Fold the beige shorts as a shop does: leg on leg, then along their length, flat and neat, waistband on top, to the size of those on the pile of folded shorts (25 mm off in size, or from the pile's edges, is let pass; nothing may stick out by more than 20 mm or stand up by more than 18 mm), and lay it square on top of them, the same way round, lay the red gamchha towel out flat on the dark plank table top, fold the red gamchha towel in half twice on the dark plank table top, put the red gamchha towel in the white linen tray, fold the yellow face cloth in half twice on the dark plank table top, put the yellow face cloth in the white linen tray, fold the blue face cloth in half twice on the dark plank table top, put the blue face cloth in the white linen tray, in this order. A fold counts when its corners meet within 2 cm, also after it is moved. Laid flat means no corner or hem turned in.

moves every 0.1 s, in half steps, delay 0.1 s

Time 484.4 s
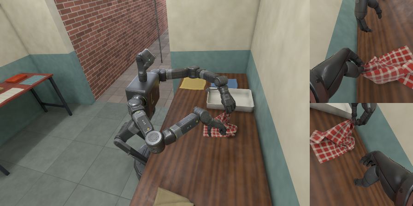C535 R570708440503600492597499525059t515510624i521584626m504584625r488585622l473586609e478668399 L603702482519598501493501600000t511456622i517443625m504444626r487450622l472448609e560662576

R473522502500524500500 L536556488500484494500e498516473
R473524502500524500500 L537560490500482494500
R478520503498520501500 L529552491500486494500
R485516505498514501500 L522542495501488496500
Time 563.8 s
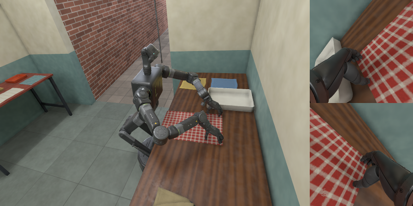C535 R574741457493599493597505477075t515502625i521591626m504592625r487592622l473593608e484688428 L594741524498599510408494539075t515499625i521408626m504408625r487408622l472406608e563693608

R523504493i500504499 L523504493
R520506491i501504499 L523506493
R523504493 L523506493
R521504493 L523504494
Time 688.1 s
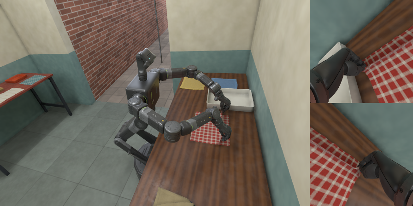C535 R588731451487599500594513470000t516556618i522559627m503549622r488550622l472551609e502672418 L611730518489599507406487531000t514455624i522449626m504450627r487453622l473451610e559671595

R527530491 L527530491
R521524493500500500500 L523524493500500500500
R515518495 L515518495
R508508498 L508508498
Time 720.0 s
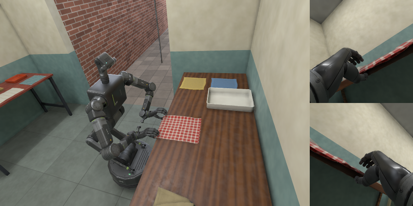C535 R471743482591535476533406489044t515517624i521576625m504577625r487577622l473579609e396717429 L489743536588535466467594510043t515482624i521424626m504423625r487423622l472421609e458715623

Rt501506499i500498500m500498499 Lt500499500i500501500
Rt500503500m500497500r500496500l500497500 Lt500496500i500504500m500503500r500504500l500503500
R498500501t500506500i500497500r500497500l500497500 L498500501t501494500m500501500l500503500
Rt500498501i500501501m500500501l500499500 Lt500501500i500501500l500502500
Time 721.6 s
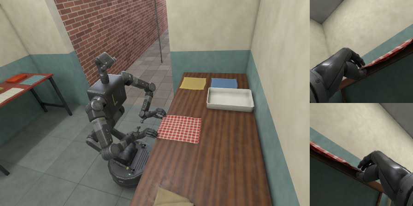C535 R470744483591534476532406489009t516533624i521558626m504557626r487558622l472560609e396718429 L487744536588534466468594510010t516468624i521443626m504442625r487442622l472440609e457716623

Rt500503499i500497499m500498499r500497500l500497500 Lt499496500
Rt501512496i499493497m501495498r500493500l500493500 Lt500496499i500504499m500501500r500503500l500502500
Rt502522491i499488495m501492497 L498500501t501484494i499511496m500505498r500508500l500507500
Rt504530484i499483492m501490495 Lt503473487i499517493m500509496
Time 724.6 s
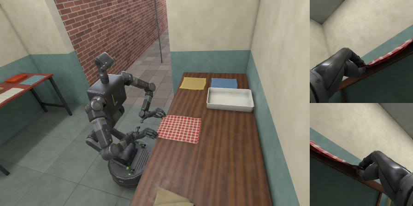C535 R469744483591534476532406489000t519541624i522555626m503554626r487548622l472549609e395718429 L487744537588533465468594510000t516461624i522448626m503447626r487452622l472451609e457716623

R506482498501500510500 L504482499505498509500
R508468498504500513500 L508468498504500513500m502512495
R510460499506500517500e506474479 L511460494506500517500
R512456498506500519500e510472478 L513456494506500519500
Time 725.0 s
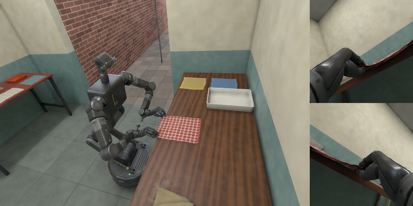C535 R470740482589540477538408488000t519540624i522555626m503553626r487548622l472549609e395716427 L488740536586540467462592513000t516460624i522447626m505450625r487453622l472451609e458714625

R515458495506500519500e510472480 L515456495506500519500t503467483
R517462494506500519500 L517460494506500519500
R521462493506500519500 L521462493506500519500e521468506
R523462493506500519500 L523464493506500519500e522468503
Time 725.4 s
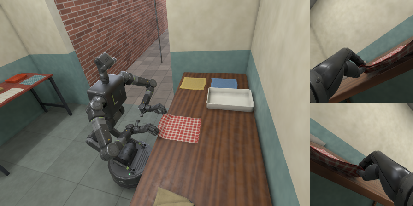C535 R473733482582552478550415484000t519540624i522555626m503553626r487548622l472549609e397711423 L491733535580552469450585516000t516460624i522447626m506450625r487453622l472451609e461709628

R524464490506500519500 L523464493506500519500e520468504
R523466493506500519500 L523466493506500519500e518470503
R525466492506500519500 L523466493506500519500
R523468493506500519500 L525470492506500519500
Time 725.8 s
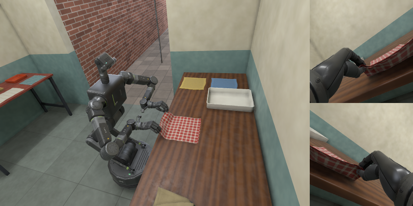C535 R478727480575564481561423481000t519540624i522555626m503553626r487548622l472549609e399705420 L495727534572563471440577520000t516460624i522447626m506450625r487453622l472451609e465703628

R523470493506500519500 L525470492506500519500
R523470493506500519500 L525470492506500519500
R525472492506500519500 L523470493506500519500
R523472493506500519500 L523472493506500519500
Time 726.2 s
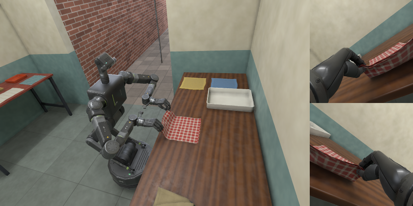C535 R482722479566574484570433478000t519540624i522555626m503553626r487548622l472549609e403700419 L500722532563573474430568523000t516460624i522447626m506450625r487453622l472451609e468697628

R523472493506500519500e521466493 L523472493506500519500
R523472493506500519500e521464493 L523472493506500519500
R525474492506500519500e520466496 L523474493506500519500
R525476492506500519500e518470498 L525476492506500519500
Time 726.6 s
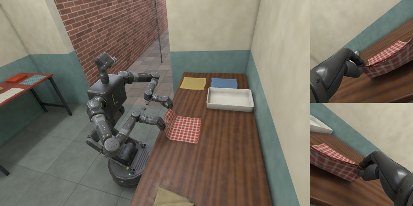C535 R487717477555582487579443475000t519540624i522555626m503553626r487548622l472549609e407693417 L504717531552582478422557526000t516460624i522447626m506450625r487453622l472451609e471691627

R524476490506500519500e518470498 L525476492506500519500
R524476490506500519500 L525476492506500519500
R522478491506500517500 L523478493506500519500
R523480493506500519500 L525480492506500519500
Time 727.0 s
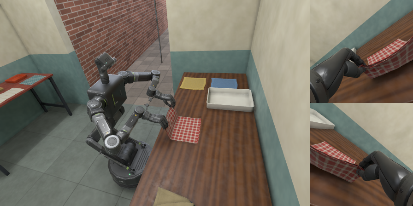C535 R492713475544589491585455473000t519540624i522555626m503553626r487548622l472549609e410688417 L509713529541589481415545528000t516460624i522447626m506450625r487453622l472451609e475685625

R523482493506500519500 L523482493506500519500e514470485
R525484492506500519500 L525484492506500519500e513470483
R525484492506500519500 L525484492506500519500
R525484492508500518500 L525486492506500519500
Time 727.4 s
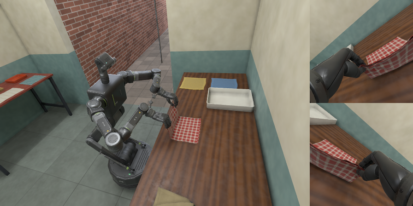C535 R496711474532595494590468472000t519540624i522555626m503553626r487548622l472549609e414683418 L514710528529595485410532530000t516460624i522447626m506450625r487453622l472451609e477680622

R525486492508500518500 L522486491506500519500m499509495
R525488492506500517500 L525486492506500517500
R525488492506500519500 L525488492506500517500
R525490492506500519500 L525490492506500519500i496523490
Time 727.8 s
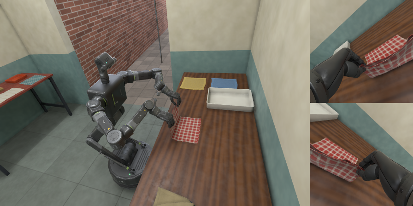C535 R501709473519598499594481470000t519540624i522555626m503553626r487548622l472549609e418680420 L519708526516598489407519531000t516460624i522447626m503451624r487453622l472451609e480676618

R523490493506500517500 L523490493506500519500
R518492492505500515500 L519492494505500515500t504467483
R513492496504500511500 L513494496503500510500i496523489m502508496
R506496498 L505496496502500506500
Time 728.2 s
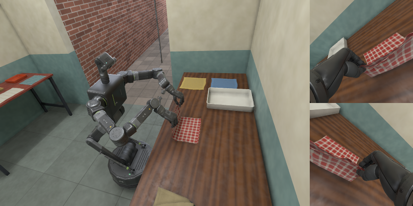C535 R505707471507600503595494470000t519540624i522555626m503553626r487548622l472549609e422677422 L523707525504600493405506531000t516460624i523448626m503452624r487453622l472451609e482673614

hold
L498496501
hold
hold
hold
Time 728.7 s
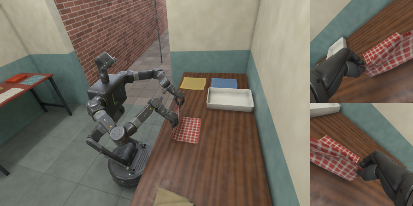C535 R506707471506600503595495470000t519540624i522555626m503553626r487548622l472549609e423676423 L523707525503600494405505531000t516459624i522447626m504451625r487453622l472451609e482673612

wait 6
R496498501 L496498501 B501500500
R492498502e499492496 L492498502 B503500500
R488498502 L489498504 B506500500
R484498503 L485498505 B508501500
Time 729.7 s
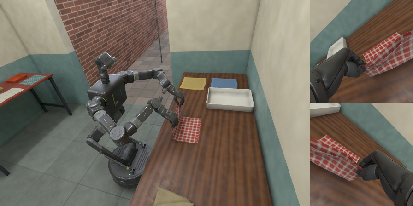C535 R506707471506600503595495470000t519540624i522555626m503553626r487548622l472549609e423676423 L523707525503600494405505531000t516459624i522447626m504451625r487453622l472451609e482673612

R480498504 L481498506e497494511 B509501500
R477498507 L477498507 B510501499
R473496509 L471496507 B512501499
R471498507 L468498506 B513501500
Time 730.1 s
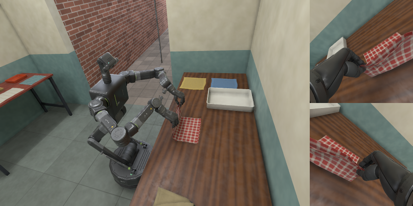C535 R506707471507600503595495470000t519540624i522555626m503553626r487548622l472549609e425675420 L523707525503600493405505531000t516459624i522447626m504451625r487453622l472451609e486673613

R471500507501500502500 L469500508 B514501500
R469498508 L470498510 B515501499
R465498509 L466498511 B516501499
R465498509 L465498509 B516501500
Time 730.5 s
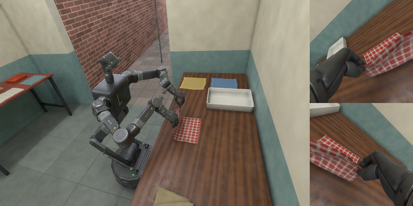C535 R506707471506600504595495469000t519540624i522555626m503553626r487548622l472549609e429676418 L524707525503600494405505532000t516459624i522447626m504451625r487453622l472451609e491673614

R464498512 L463498510 B517501500
R463496510 L463496510 B517502499
R467498509 L465498509 B516502499
R467498509500498500500 L467498509500498500500 B515501500
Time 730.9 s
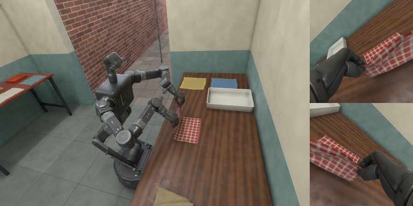C535 R507707471506600504595495469000t519540624i522555626m503553626r487548622l472549609e433676414 L524707525503600494405505532000t516459624i522447626m504451625r487453622l472451609e497673614

R468498511 L467498509 B515501500
R469498508 L469498508e498494507 B514501500
R473498507 L471498507 B513501499
R477498506 L475498508 B511501499
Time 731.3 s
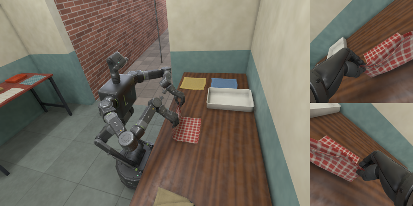C535 R507707471506600504595495470000t519540624i522555626m503553626r487548622l472549609e438677412 L524707525503600493405505531000t516459624i522447626m504451625r487453622l472451609e503674614

R479498507 L478498505 B509501500
R481496506 L481498506 B508501500
R485496505 L485498505 B506500500
R488498502 L489498504 B504500500
